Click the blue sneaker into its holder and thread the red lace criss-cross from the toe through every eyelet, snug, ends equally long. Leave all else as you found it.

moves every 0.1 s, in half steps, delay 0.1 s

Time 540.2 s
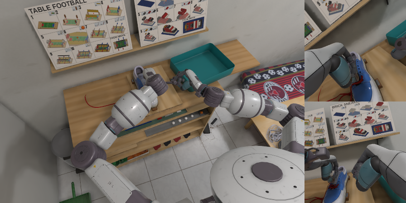C557 R529716426422557525499459591000t530555600i526559653m508555593e683720370 L494728431491597523537525410000t524451634i528435636m509444578e431706310

L500488494
hold
hold
L498496499499500497500
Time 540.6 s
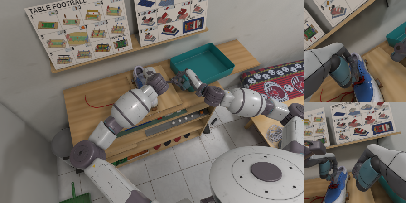C557 R529716426422558524499459591000t530555600i526559653m508555593e683719370 L494725430491597523537524410000t524451634i528435636m509444578e431705311

L489472496502502482500
L477444492508506465500e465498456
L471428487512510455500
L472424488512512453500
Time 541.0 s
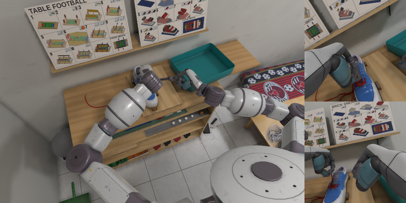C557 R529716426422558524498459591000t530555600i526559653m508555593e683719370 L492718429507596526538521410000t524451634i528435636m509444578e428705306

L477422487512510455500
L483420489511508457500e475502457
L493410489512508462500e481496470
L503402486512506466500e487492483
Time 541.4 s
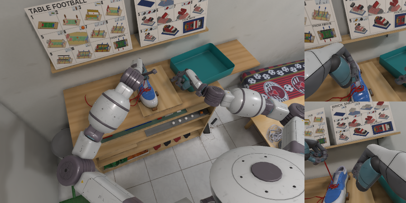C557 R529716426422558524499459591000t530555600i526559653m508555593e683719370 L489701427538587532538517409000t524451634i528435636m509444578e421705296

L510398484511506468500e493494491
L511396487513506471500e494490494
L509396486513506471500
L509398486513506471500
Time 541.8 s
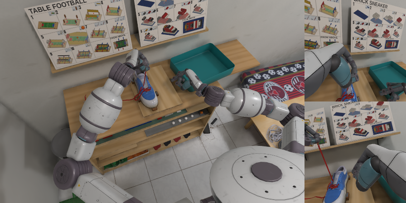C557 R529716426422558524499459591000t530555600i526559653m508555593e683719370 L492679424557573537537517409000t524451634i528435636m509444578e419703294

L511400487513506471500
L511404487512504472500
L510412489508504477500e503486510
L510422489505504485500e500474511
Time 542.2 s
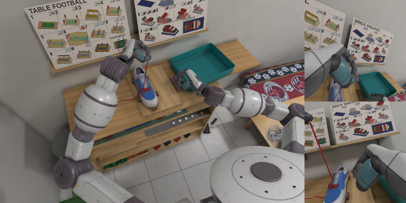C557 R529716426422558524499459591000t530555600i526559653m508555593e683719370 L494657421572557540538517409000t524451634i528435636m509444578e420702295

L510430491503502491500e502472513
L507440492503500492500
L504460495502500494500
hold
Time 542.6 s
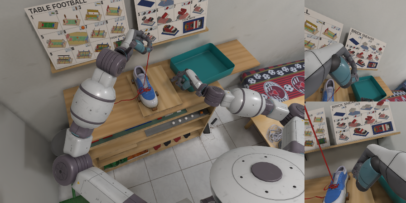C557 R529716426422558524499459591000t530555600i526559653m508555593e683719370 L496643419576551540537516409000t524451634i528435636m509444578e420697298

hold
hold
L500500500
hold
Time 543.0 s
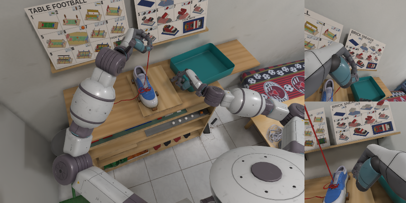C557 R529716426422558524499459591000t530555600i526559653m508555593e683719370 L496642419576551540537516409000t524451634i528435636m509444578e420697298

hold
hold
L503476497
L505454493
L507442492
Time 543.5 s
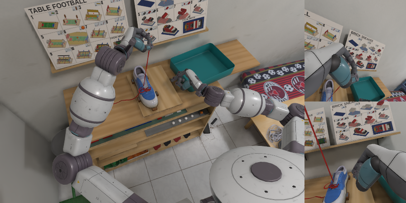C557 R529716426422558524499459591000t530555600i526559653m508555593e683719370 L496639418576550540537516409000t524451634i528435636m509444578e420696299

L507450492
L506458496
L503470497
L501474496
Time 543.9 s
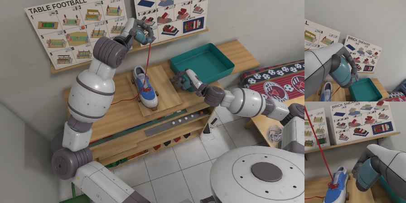C557 R529716426422558524499459591000t530555600i526559653m508555593e683719370 L498629417576551540537516409000t524451634i528435636m509444578e422689302

L501476496
L503484497
hold
L500500500
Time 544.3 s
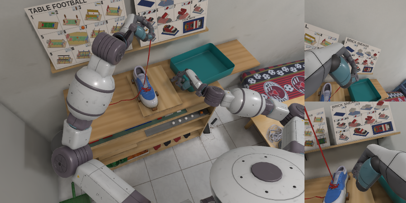C557 R529716426422558524499459591000t530555600i526559653m508555593e683719370 L498625416576551540537516409000t524451634i528435636m509444578e422686303

hold
hold
hold
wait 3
L500494500
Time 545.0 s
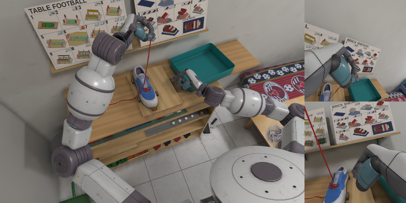C557 R529716426422558524499459591000t530555600i526559653m508555593e683719370 L498625416576551540537516409000t524451634i528435636m509444578e422686303

L503488499
L503482499
L503484499
L501488498
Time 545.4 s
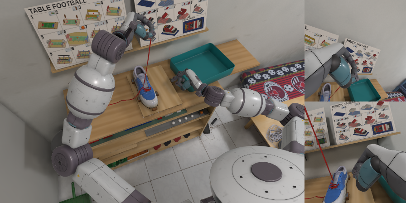C557 R529716426422558524499459591000t530555600i526559653m508555593e683719370 L498623416576551540537516409000t524451634i528435636m509444578e423685304

hold
hold
hold
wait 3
L443512499496498501500e483500475
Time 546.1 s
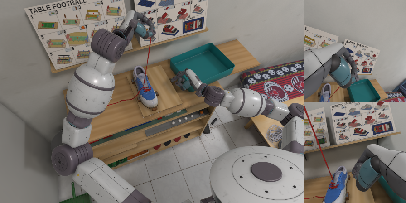C557 R529716426422558524499459591000t530555600i526559653m508555593e683719370 L498622416576551540537516409000t524451634i528435636m509444578e423684304

L386522499491496501500e470504453
L353526496489496500500e468502448
L353526494487498500500
L359526496487496500500
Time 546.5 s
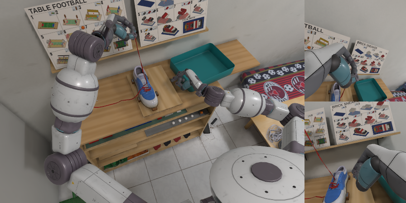C557 R529716426422558524498459591000t530555600i526559653m508555593e683719370 L476626416575554539539511409000t524451634i528435636m509444578e418685297

L364528500489496502500
L367536499490496503500
L365544496490496505500e486498469
L368554495494498506500e486502469
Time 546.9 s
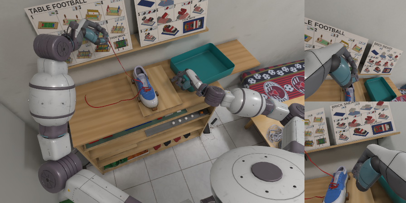C557 R529716426422558524499459591000t530555600i526559653m508555593e683719370 L447633415574557536541504409000t524451634i528435636m509444578e415685290

R500500500 L376560496495498509500e489506473
L389574496495498509500
L403578497497498509500
L427592497497496509500
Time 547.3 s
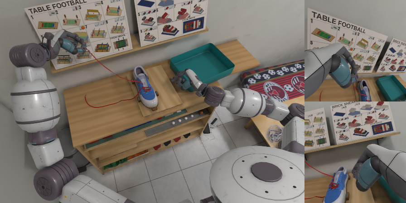C557 R529716426422558524499459591000t530555600i526559653m508555593e683719370 L422647414570562534542503409000t524451634i528435636m509444578e412687285

L453602496497492509500
L480614497499490508500e487552448
L495620496499490508500
L501622496498490506500
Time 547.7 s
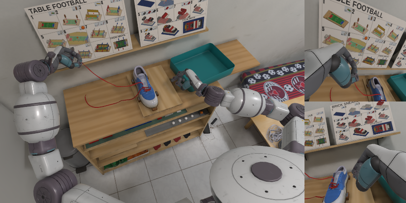C557 R529716426422558524498459591000t530555600i526559653m508555593e683719370 L413669414564567537546504412000t524451634i528435636m509444578e410696277

L501622496498490506500
L501624498500490506500
L501624496499490508500e499544451
L501622496497490508500e500538453
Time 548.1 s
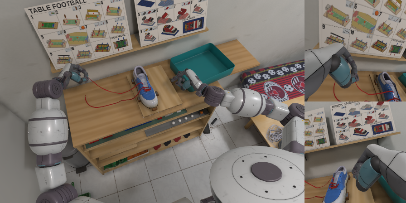C557 R529716426422558524498459591000t530555600i526559653m508555593e683719370 L413695413558570541553506415000t524451634i528435636m509444578e409707267

L499620496498490506500e502536458
L501618498500490506500
L498610499499486508500
L492582499495474513500
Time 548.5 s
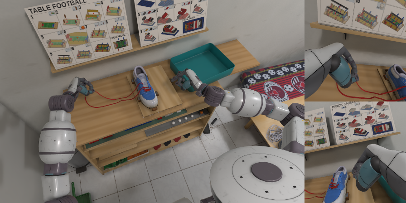C557 R529716426422558524499459591000t530555600i526559653m508555593e683719370 L413720413551573545559508419000t524451634i528435636m509444578e410715258

L489552500493462519500
L489530502493454525500
L488526509493452525500
L485522518492460523500
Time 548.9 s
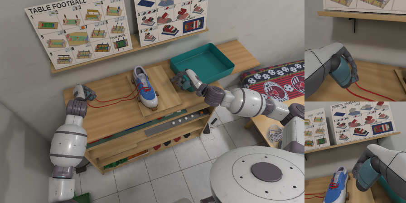C557 R529716426422558524499459591000t530555600i526559653m508555593e683719370 L409732413528581552577514438000t524450634i528435636m509444578e411720255

L483526524489470517500
L483530530488476515500
L486530533488478515500e519508560
L487532536486480514500
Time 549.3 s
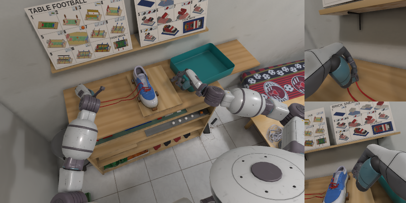C557 R529716426422558524499459591000t530555600i526559653m508555593e683719370 L405738418507586550586520454000t524450634i528435636m509444578e414724264

L487532536486482514500
L487534536488482515500
L485534535488480515500
L487534536489480513500
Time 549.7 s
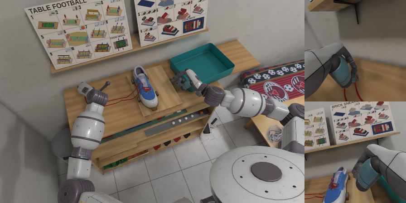C557 R529716426422558525499459591000t530555600i526559653m508555593e683719370 L401745425492590543590525463000t524450634i528435636m509444578e419726277

L489532536487482512500
L491530537486482514500
L493528536485484514500
L498524535483486511500e535486568
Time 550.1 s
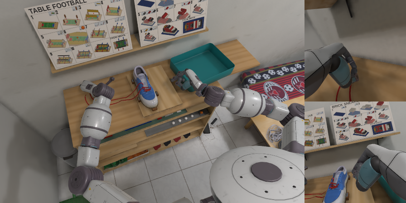C557 R529716426422558525499459591000t530555600i526559653m508555593e683719370 L398753432479592532591530472000t524450634i528435636m509444578e426727291

L499522533481488510500
L501520532481488512500
L502518530481490510500
L503510520489494507500t501494496i501506496m500501503
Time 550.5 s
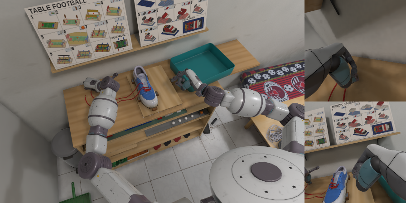C557 R529716426422558525499459591000t530555600i526559653m508555593e683719370 L398758439470594518591533476000t524450634i528435636m509444578e434724305

Lt500502498i500497498m500502509
Lt500507499i499491499m500501508
L499500497500500500500t500508500i499490500m500500506
L500502500t500506501m500500503
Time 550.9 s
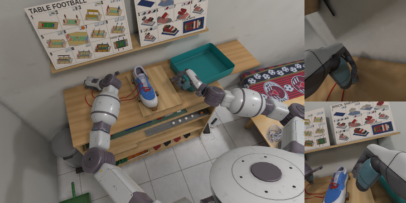C557 R529716426422558524499459591000t530555600i526559653m508555593e683719370 L398758440468594514591534477000t524454633i527430635m509446586e438723310

Lm500500506
Li499500500
Li500501500
Lt500499500
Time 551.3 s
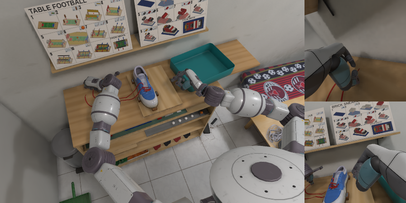C557 R529716426422558524499459591000t530555600i526559653m508555593e683719370 L398759440468594514591534477003t524459633i527425635m509446592e438723310

hold
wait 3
L500480500
L499460497t500501500i500499500
L490460486498502495500
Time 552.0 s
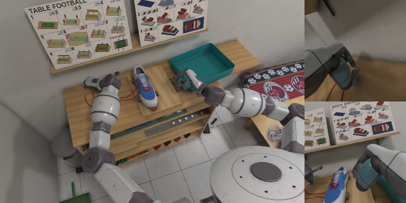C557 R529716426422558524499459591000t530555600i526559653m508555593e683719370 L398758440468594514591534477001t524458633i527426635m509446593e438723310

L480478474494504487500
L470492464492504482500
L470498459490504481500e472486471
L467502456490506481500e469486468
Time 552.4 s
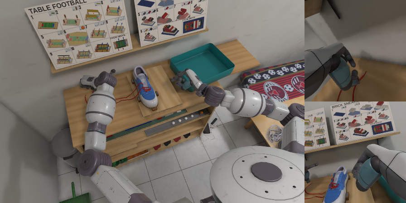C557 R529716426422558524499459591000t530555600i526559653m508555593e683719370 L395752436475596511593527473003t524458633i527425635m509446593e434720307

L469502457490506480500
L468504454488506479500
L470502459490504480500
L482500474494502487500
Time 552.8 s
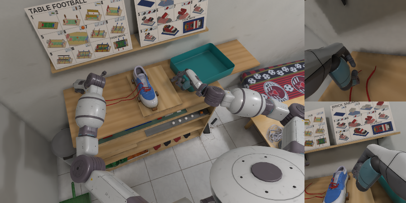C557 R529716426422558524499459591000t530555600i526559653m508555593e683719370 L389753426489599504594512468003t524458633i527425635m509446593e428718300

L493500489498502495500
hold
hold
L500512519500488500500
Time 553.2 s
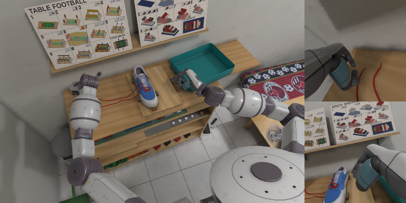C557 R529716426422558524499459591000t530555600i526559653m508555593e683719370 L386753422495600502594505466003t524458633i527425635m509446593e426718298

L500524534500478500500
L504530536499480502500
L503530522499486502500
L501526509
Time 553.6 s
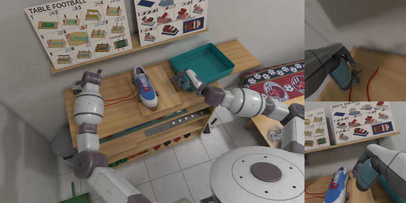C557 R529716426422558525499459591000t530555600i526559653m508555593e683719370 L387757428495600501597505476003t524459633i527425635m509446593e432717306

L501522503
L498518499
L500516500
L500514500
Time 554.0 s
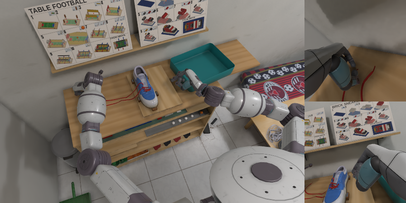C557 R529716426422558524499459591000t530555600i526559653m508555593e683719370 L387762429495600501598505479003t524459633i527425635m509446593e434719308

L500512500
hold
L500506500
hold
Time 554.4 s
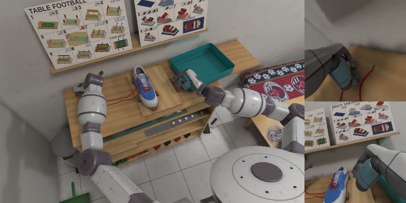C557 R529716426422558524499459591000t530555600i526559653m508555593e683719370 L387763429495600501598505479002t524458633i527425635m509446593e435719308

hold
Lt500497500i500503500
Lt500495500i500505500
hold
Li501504501
Lt500497501i501504501
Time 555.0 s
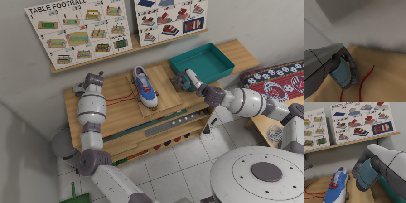C557 R529716426422558524499459591000t530555600i526559653m508555593e683719370 L387763429495600501598505479000t524454633i527429635m509446593e435719308

Li501504501
Lt500497500i500504500
Lt500499500i499500500
Lt500498499i500502499m500500499
Lt501496498i501503498m500501496
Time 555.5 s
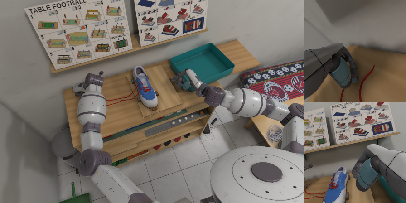C557 R529716426422558524499459591000t530555600i526559653m508555593e683719370 L387763429495600501598505479000t524451633i528434635m509446593e435719308

hold
Lm500500496
Li500503499m500500496
Lm500500496
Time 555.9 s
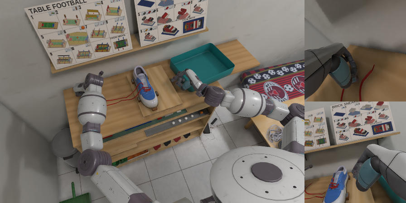C557 R529716426422558524499459591000t530555600i526559653m508555593e683719370 L387763429495600501598505479000t524451632i528434634m509446588e435720308

Lm500500496
L500500500t501495498i501505498m500500496
L500494500t501492496i501508496m500500496
L500484500m500500497e494488500
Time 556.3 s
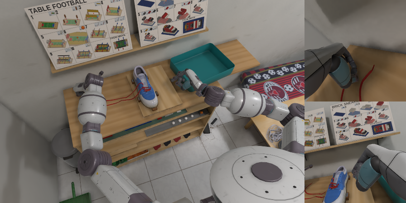C557 R529716426422558524499459591000t530555600i526559653m508555593e683719370 L387763429495600501598505479000t524451633i528434635m509446583e435719308

L499476497t501491496m500499497e491484497
L498472495
L498474493i502508496m500499498
L500472494m500499499
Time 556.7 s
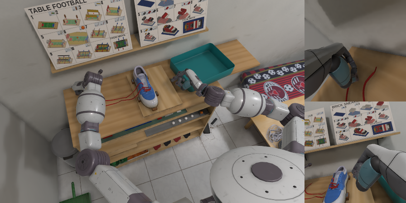C557 R529716426422558524499459591000t530555600i526559653m508555593e683719370 L386758428495600501598505479000t524450633i528435635m509445579e433717307

L499472496i502509495
L499478496t501491495
hold
L500498500
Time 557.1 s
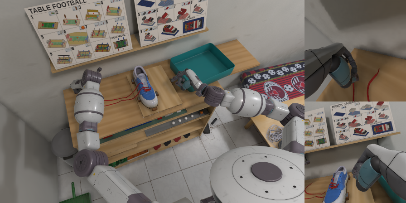C557 R529716426422558524499459591000t530555600i526559653m508555593e683719370 L386753427495600501598505479000t525450633i529435635m509444579e432716306

hold
hold
L503468474515516493500
L506436447531534486500
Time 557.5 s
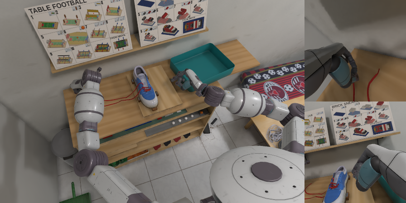C557 R529716426422558524499459591000t530555600i526559653m508555593e683719370 L387753427495600502597505478000t525450633i529435635m509444579e432716307

L501416426540542483500e418520343
L505416427542542479500e431510348
L509418433542542479500
L515418440540544478500
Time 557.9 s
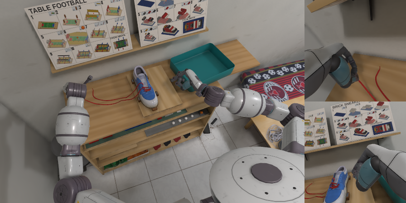C557 R529716426422558524498459591000t530555600i526559653m508555593e683719370 L388736414511595528588504453000t525450633i529435635m509444579e417719279

L525410443537542475500
L534400446532538471500
L549394452527536467500
L560390458524536464500e490486462
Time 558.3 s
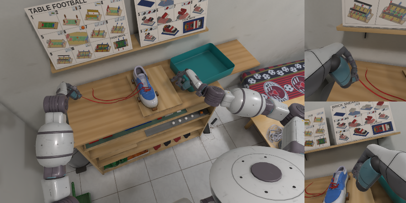C557 R529716426422558524498459591000t530555600i526559653m508555593e683719370 L396716403536582544572505431000t525450633i529435635m509444579e411719257

L565388462522534463500
L568388465522534463500
L572392471522536463500
L575394480521534465500
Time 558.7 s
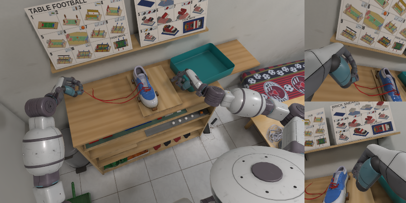C557 R529716426422558524499459591000t530555600i526559653m508555593e683719370 L411692395564563543554502416000t525450633i529435635m509444579e409717252

L582396491517524470500
L589398500511514474500
L596400511508508477500e504492537
L600402519507504479500
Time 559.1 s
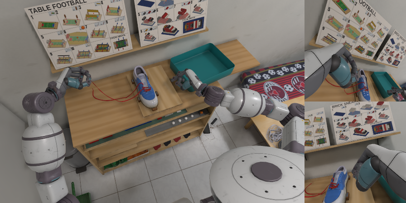C557 R529716426422558524499459591000t530555600i526559653m508555593e683719370 L429670393581545538542502409000t525450633i529435635m509444579e411719258

L602406524507504479500
L602408524507504479500
L599410525507504479500
L599414525507502479500
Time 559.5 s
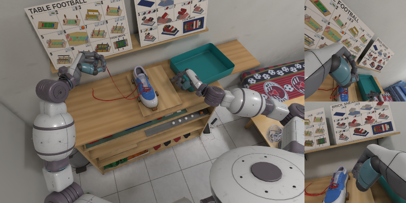C557 R529716426422558524499459591000t530555600i526559653m508555593e683719370 L450650398587531538539501408000t525450633i529435635m509444579e412716269

L597424524509502486500
L595434526511502493500
L594446527511500498500
L594454529513500500500
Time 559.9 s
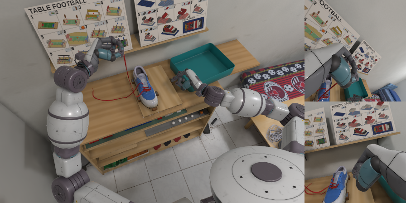C557 R529716426422558525499459591000t530555600i526559653m508555593e683719370 L471634403590521538538503407000t525450633i529435635m509444579e416713283

L592458527514500503500e523482555
L592458527514500503500
L591460526512500502500
L585460524511500504500
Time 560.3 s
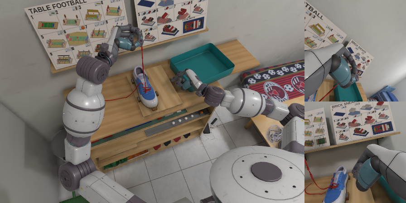C557 R529716426422558524499459591000t530555600i526559653m508555593e683719370 L490625409590519539537512408000t525450633i529435635m509444579e422709295

L556466516
L526472505
L503474497501500498500
L499476496
